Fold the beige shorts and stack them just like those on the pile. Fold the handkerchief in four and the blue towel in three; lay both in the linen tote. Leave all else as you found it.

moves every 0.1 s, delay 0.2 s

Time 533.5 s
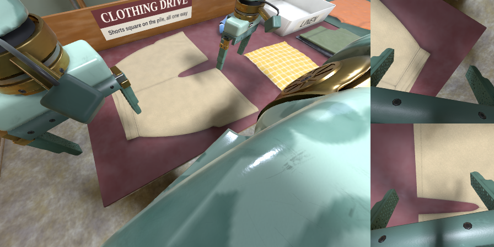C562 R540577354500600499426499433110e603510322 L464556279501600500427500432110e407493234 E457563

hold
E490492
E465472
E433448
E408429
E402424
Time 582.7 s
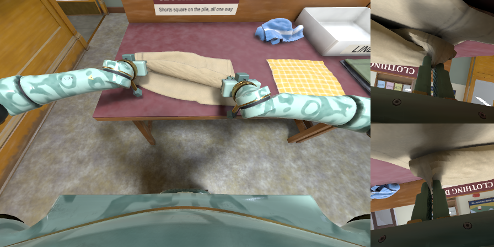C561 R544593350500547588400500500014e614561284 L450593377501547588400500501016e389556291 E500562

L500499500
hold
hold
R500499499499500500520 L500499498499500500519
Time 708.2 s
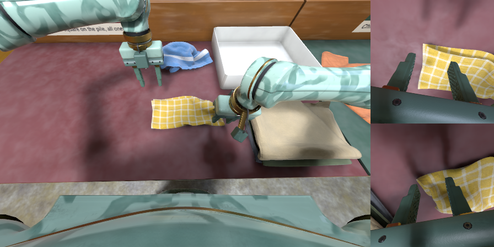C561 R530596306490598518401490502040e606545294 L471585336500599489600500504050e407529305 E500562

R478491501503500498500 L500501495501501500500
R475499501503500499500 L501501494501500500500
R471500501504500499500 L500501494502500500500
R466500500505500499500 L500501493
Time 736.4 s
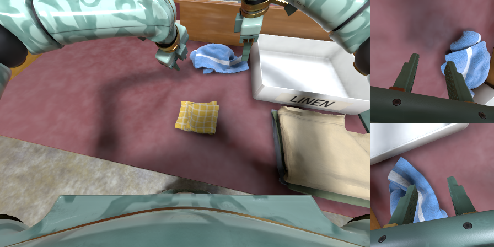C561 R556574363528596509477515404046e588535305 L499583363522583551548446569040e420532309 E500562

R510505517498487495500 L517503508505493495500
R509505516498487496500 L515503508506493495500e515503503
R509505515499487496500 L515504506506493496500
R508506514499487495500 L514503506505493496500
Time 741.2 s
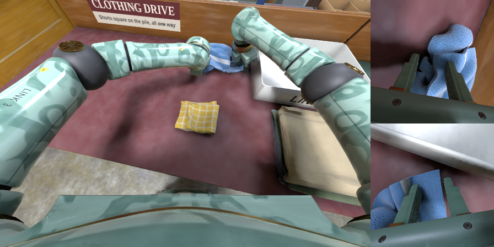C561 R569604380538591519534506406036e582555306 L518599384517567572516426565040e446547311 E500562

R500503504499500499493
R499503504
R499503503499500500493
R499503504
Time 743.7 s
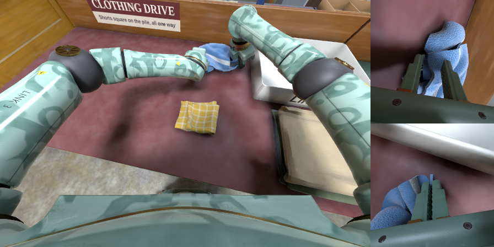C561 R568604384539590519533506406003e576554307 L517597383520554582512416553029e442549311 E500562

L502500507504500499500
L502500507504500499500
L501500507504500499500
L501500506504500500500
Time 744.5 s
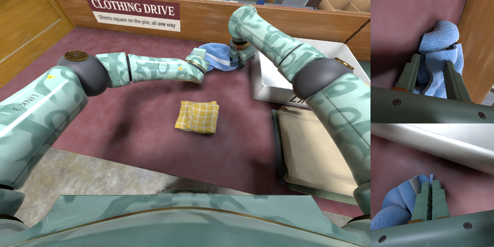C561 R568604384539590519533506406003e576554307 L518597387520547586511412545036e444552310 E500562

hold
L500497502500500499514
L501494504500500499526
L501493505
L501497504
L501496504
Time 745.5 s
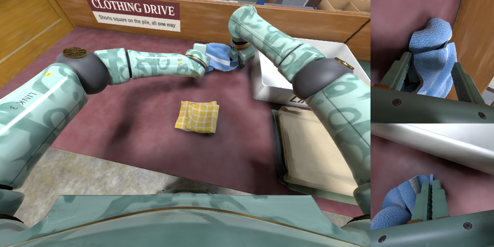C561 R568604384539590519533506406003e576554307 L519593389520547586511412545062e444550311 E500562

L501494503
L501496502
hold
hold
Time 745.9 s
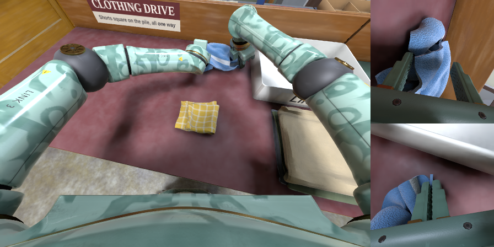C561 R568604384539590519533506406003e576554307 L519591390520547586510412546058e445548311 E500562

hold
hold
hold
L500500501
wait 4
L499503498500500500485
L499506496500500500471
L499507496
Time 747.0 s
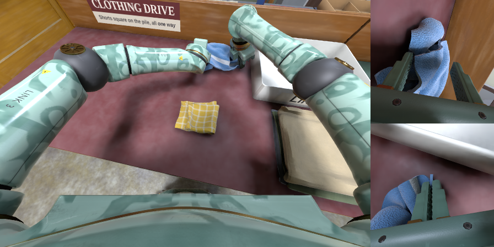C561 R568604384539590519533506406003e576554307 L519591390520547586511412545051e445549311 E500562

L500506497499500500490
L500502499
L501499501500500500491e502495500
L501497502
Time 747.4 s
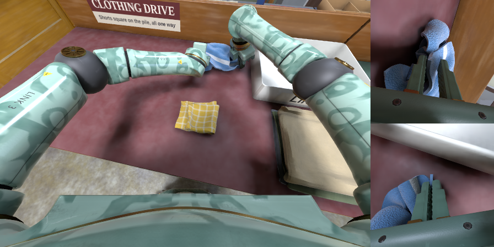C561 R568604384539590519533506406003e576554307 L519593389520547586511412546019e444550311 E500562

L501497502500500500497
hold
L500499501
hold
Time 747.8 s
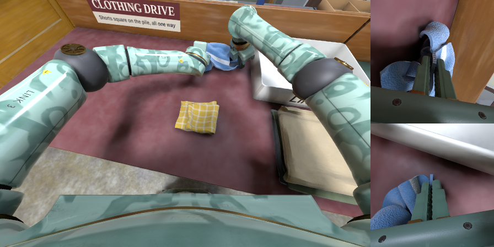C561 R568604384539590519533506406003e576554307 L519593390520547586511412546009e445548311 E500562

hold
L500500501
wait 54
L500499500500500500505
L500499500500500500495
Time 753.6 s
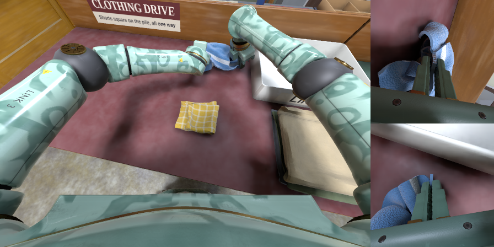C561 R568604384539590519533506406003e576554307 L519593390520547586511412546009e445548311 E500562

L500498499500500500495
L500498499500500500493
L500498500
L500498500
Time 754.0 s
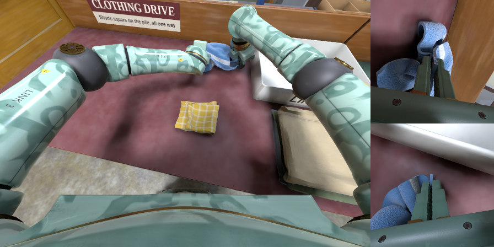C561 R568604384539590519533506406003e576554307 L519592389520547586511412546007e444548311 E500562

hold
hold
hold
hold
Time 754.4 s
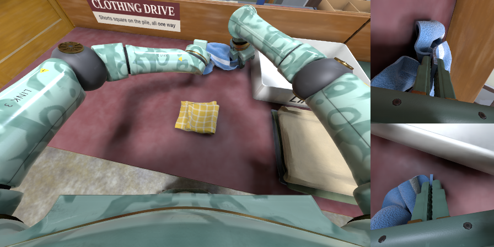C561 R568604384539590519533506406003e576554307 L519591389520547586511412546007e444548311 E500562

L500500499496500501509
L500500498492500502517
L500500497489500503500
L499501496487499503504
L499500495487500503500
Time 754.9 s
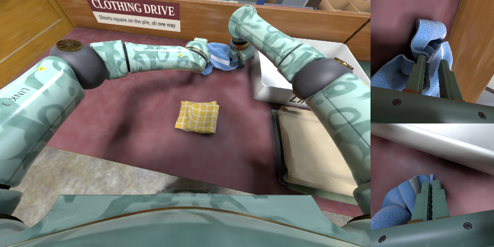C561 R568604384539590519533506406003e576554307 L519591389519554582512416552024e445545311 E500562

L499499494488500503500
L499499496491500502500
L500499497494500501500
L500500499497500501500
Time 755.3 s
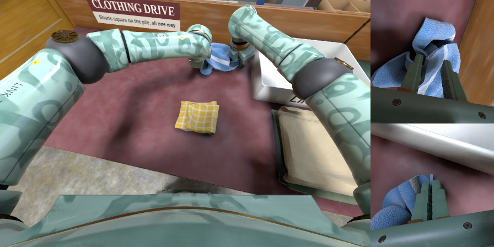C561 R568604384539590519533506406003e576554307 L518591387517568571515427566029e447542311 E500562

hold
hold
L499501499508500498500
L499501498515500496496
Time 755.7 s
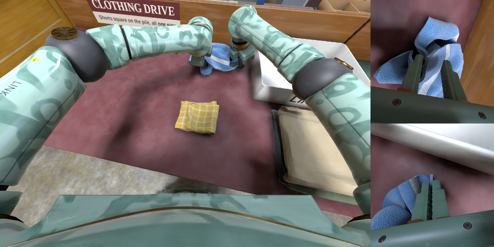C561 R568604384539590519533506406003e576554307 L518591386516571569516430569029e448542311 E500562

L499502498519500496500
L500500500519500496500
L501501501517500496500
L501501503514500496500e496512498
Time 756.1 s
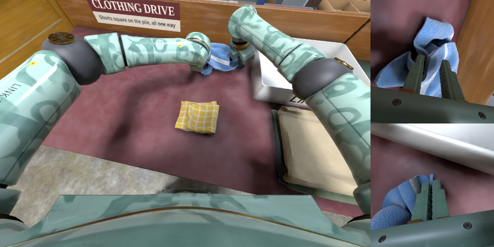C561 R568604384539590519533506406003e576554307 L518592386519554582513416553025e442547311 E500562

L502501505511500497500
L502501507508500498500
L502501509
L502501508502500500500
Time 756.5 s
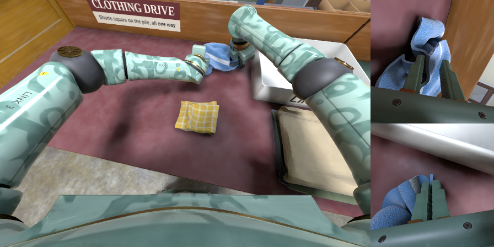C561 R568604384539590519533506406003e576554307 L518592387521537591508407536025e442551311 E500562

L502500505
L501500502
hold
hold
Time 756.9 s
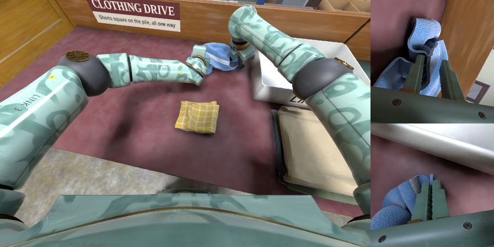C561 R568604384539590519533506406003e576554307 L519592390521534592508406533025e444552310 E500562

L500497499501501500500
L500495497503501499497
L499493498504501499500
L500492499504500499500
L500492501
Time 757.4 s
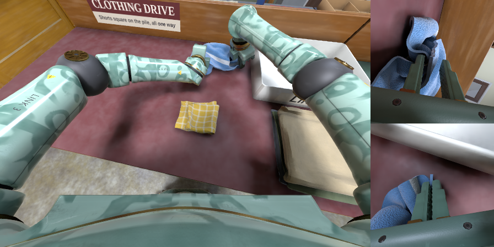C561 R568604384539590519533506406003e576554307 L519590389522531592507405530022e443552310 E500562

L501493503501500500497
L501495505
L501497505
L501498503
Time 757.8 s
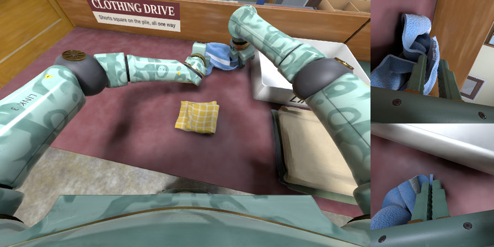C561 R568604384539590519533506406003e576554307 L519587390523528593507404528019e443551311 E500562

hold
hold
hold
L499502499501500499481
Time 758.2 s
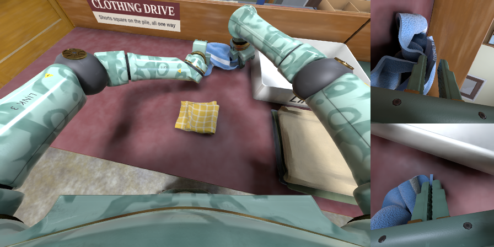C561 R568604384539590519533506406003e576554307 L519587391523528593507404528019e443551311 E500562

L498504498
hold
L499500500500499500500
L499499500
L499498500
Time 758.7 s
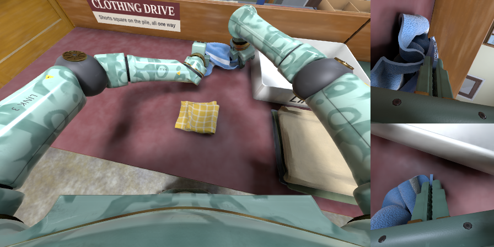C561 R568604384539590519533506406003e576554307 L519588390523527593506404527003e443552310 E500562

L499498500
L500498500
hold
hold
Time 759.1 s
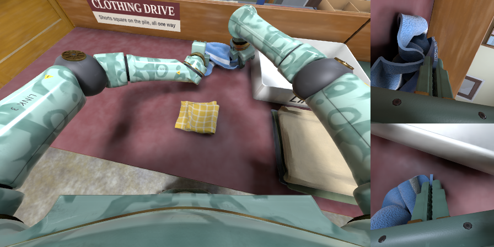C561 R568604384539590519533506406003e576554307 L518587390522527594506404527003e442552311 E500562

hold
R500497500 L500495500498500501500
R500490500 L499490500497500501500e499487502
R500483500503501502500 L499485500496500501500
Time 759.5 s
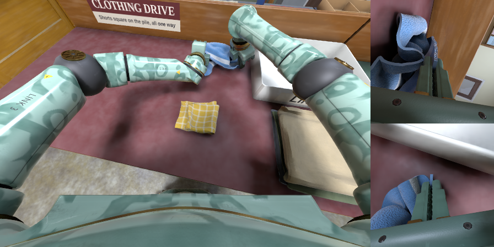C561 R568604384539590519533506406003e576554307 L518586390522528593506404528003e442551311 E500562

R499478499507503504500 L498484498496500501500
R500476498509503506500 L498482498495500501500
R499475499509503506500 L497481498495499501500
R499473499508504505500 L497478498496499501500
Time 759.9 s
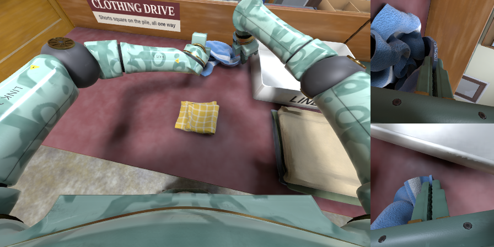C561 R567594384533590527530517406003e582552306 L517579390521535591508406534003e441544311 E500562

R499472498508504505500 L496477498496500501500
R499470496509503505500 L496477498495500501500
R500468496509503505500 L496475498495499501500
R500467495509504506500 L496474497496499501500e498479500
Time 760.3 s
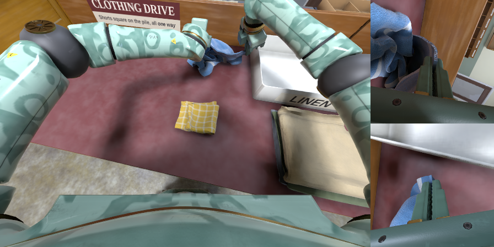C561 R567584383529589535524529407003e589549304 L516571389520540589508409540003e439538312 E500562

R499466494508504506500 L496474498496500501500
R499466493508503505500 L495474498496500501500
R500466493509503505500 L495473498495499501500
R499466493509503505500 L496472498495499501500
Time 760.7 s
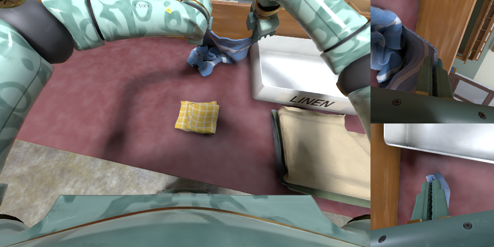C561 R567569381524586545516542411003e595545302 L514560388519546587510411545003e437529311 E500562

R499466493508504505500 L497473498496500501500
R500467493508504505500 L496474498496500501500
R499468493509503506500 L496474498496500501500
R500469494509503506500 L497475498496499502500
